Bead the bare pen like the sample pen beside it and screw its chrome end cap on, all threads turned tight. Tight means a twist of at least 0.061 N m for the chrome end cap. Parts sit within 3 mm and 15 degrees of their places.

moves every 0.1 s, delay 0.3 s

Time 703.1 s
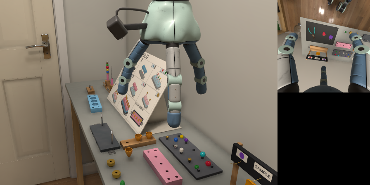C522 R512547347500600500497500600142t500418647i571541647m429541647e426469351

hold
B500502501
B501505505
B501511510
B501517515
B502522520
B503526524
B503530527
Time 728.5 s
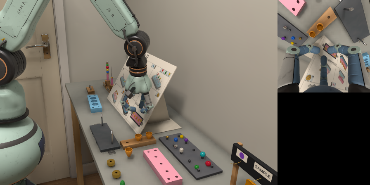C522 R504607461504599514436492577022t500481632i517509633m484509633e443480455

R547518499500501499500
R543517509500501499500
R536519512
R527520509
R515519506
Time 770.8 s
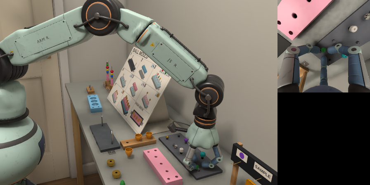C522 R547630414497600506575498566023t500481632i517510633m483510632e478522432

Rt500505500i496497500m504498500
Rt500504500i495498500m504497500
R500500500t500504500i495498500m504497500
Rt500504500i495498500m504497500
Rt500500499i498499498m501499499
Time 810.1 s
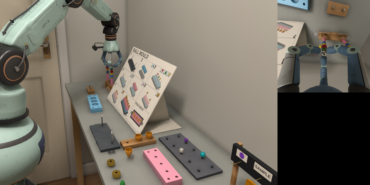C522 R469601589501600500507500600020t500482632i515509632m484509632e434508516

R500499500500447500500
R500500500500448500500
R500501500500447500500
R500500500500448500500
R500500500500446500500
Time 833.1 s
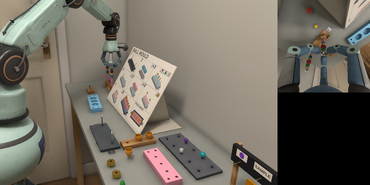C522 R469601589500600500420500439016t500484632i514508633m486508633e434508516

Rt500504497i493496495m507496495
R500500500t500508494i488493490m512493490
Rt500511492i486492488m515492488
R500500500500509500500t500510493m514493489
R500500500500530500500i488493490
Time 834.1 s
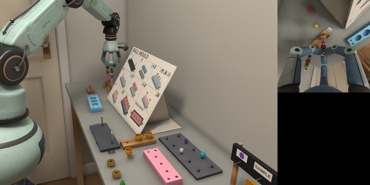C522 R469601589500600500411500454007t500488631i510504631m491507631e434508516

R500500499499556500500i486495490m510489490
R500500500499556500500
R500499500500557500500i485498490m509487490
R500499499500557500500
R501499500500555500500
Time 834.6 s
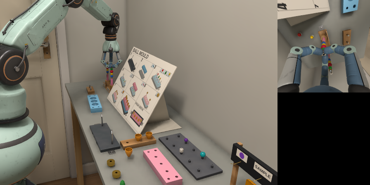C522 R469601589500600500415500553007t500489631i511502631m492509631e434508516

R501499500500556500500i484499490m508486490
R500499500500556500500
R500500500500556500500
R500500500500555500500
R501500499500553500500i484500490m509485489
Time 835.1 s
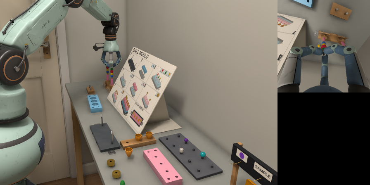C522 R469601589501600500504500600007t500489631i511502631m491508631e434508516

R501500499500545501500
R501499499500538501500
R501499499500535500500
R500500499500535500500
R500500499500535500500
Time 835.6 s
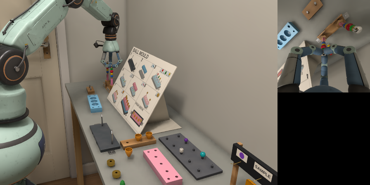C522 R469601589500600500583500556007t500488631i511502631m491507631e434508516

R501500499500532500500
R500500499500522500500i483502490m509486489
R500500499500515500500
R500500500500500500500
hold
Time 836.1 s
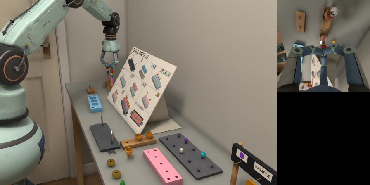C522 R469601589500600500600500499007t500488631i511502632m490506632e434508516

Ri488497492m514491489
Ri490495492m516494489
hold
hold
R500500499500506500500i491494492m517495489
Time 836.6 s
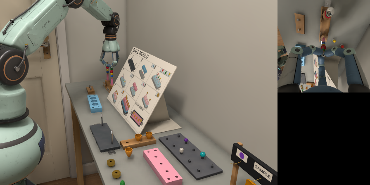C522 R469601589500600500600500496008t500489631i506508631m485500632e434508516

R500500499500514500500
R500500500500520500500
R500500500500522500500
R500500500500522500500i489494492m516495489
R500500500500521500500
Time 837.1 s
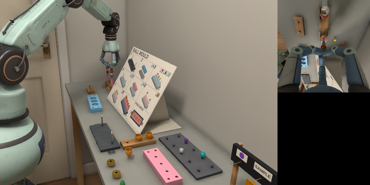C522 R469601589500600500598500482007t500489631i507507631m486502632e434508516

R500500500500522500500
R500500500500522500500
R500500499500522500500
R500500499500521500500
R500500500500521500500
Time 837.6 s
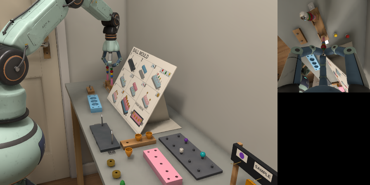C522 R469601589500600500583500444007t500489631i510505632m488504632e434508516

R500500500500521500500
R500500500500522500500t500509493i485498490
R500500500500522500500
R500500500500521500500
R501500500500522500500
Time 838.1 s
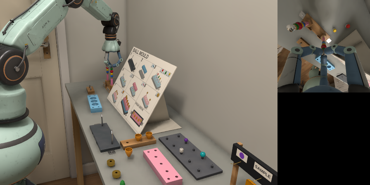C522 R469601589500600500554500416007t500488631i511503632m490506632e434508516

R501500499500522500500t500508494i484499490m512488489
R500500499500522500500
R500500499500522500500
R500499500500521501500i484502491m511486489
R500499500500518501500
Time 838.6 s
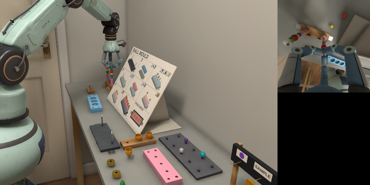C522 R469601589500600500516500401007t500489631i511502632m491508631e434508516

R500499499500512500500
R500500500500498500500i484503491m509485489
hold
hold
Ri484504491m509484489
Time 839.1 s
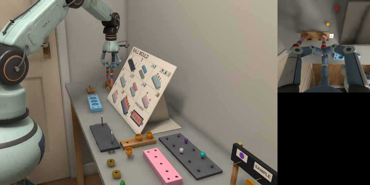C522 R469601589500600500487500401007t500489631i511502631m491509631e434508516

hold
Rt500506496i487502493m509488491
Rt500502498i495500498m503495497
Rt500499500i501500500m500501500
Rt500497500i503501500m498501500
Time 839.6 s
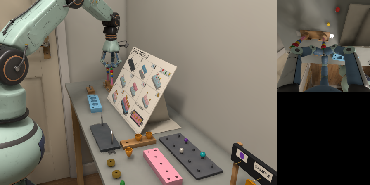C522 R469601589500600500492500400007t500489631i510503631m491508632e434508516

Rt500495500i504503500m496502500
Rt500493501i506507500m493501500
Ri505507500m493500500
Ri503505501m495500501
R500498500t500499501m498499501
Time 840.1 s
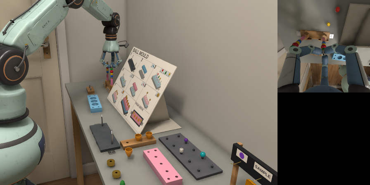C522 R469601589500600500492500400014t500484631i514504632m488511632e434508516

R499488499i500501501
R499476497500498500500t500495500i504503500m496502500
R498474495500492500500t500487502i514509505m486508505
R497480493500486500500t500484507i515509507m485509507
R495484491500484500500t500487507
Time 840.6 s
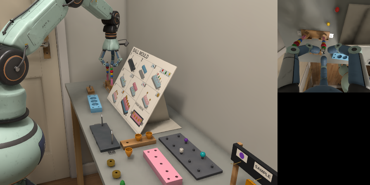C522 R468597589500600500492500400024t500480633i518510633m483510633e434507515

R494486488500483500500
R494488486500483500500t500496502
R493489486500483500500t500497501
R493489486500483500500t500500499
R493490485500484500500t500501499
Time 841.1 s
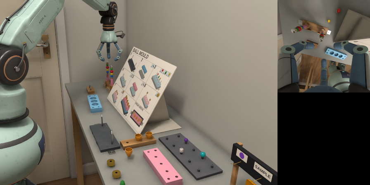C522 R466587584500600500519500402059t500462640i533519639m468519639e431499510

R493490485500484500500
R493489485499483500500
R493490486499483500500
R493490486500484500500
R495494491500490501500
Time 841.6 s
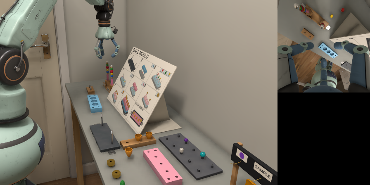C522 R462582576500600501549501413060t500462639i533519639m467519640e428491502

R498498497500496501500
hold
hold
hold
hold
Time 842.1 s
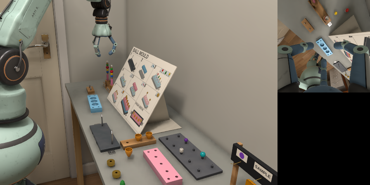C522 R459578571500600500565501424060t500462639i533519639m467519640e426486497

hold
hold
hold
hold
hold
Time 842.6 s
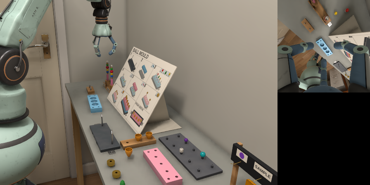C522 R459578572499600500565501424060t500462639i533519639m467519640e426486497

hold
hold
hold
hold
hold
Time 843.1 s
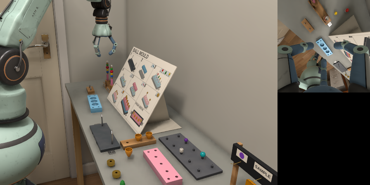C522 R459578572499600500565501424060t500462639i533519639m467519640e426486497

done
